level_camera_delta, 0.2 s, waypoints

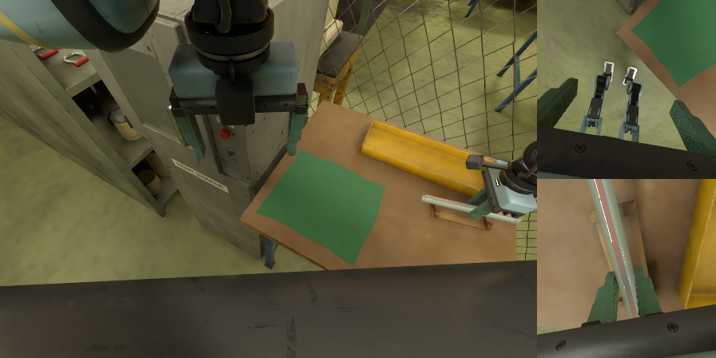R 501 512 257, 0 100 -1, 29 1 96, 20. L -30 230 207, 0 100 0, 100 0 5, 110. Base. Camera 556, 0 83 56, 100 0 0

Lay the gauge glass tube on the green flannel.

R394466498500500500492 L500500500 B500500500
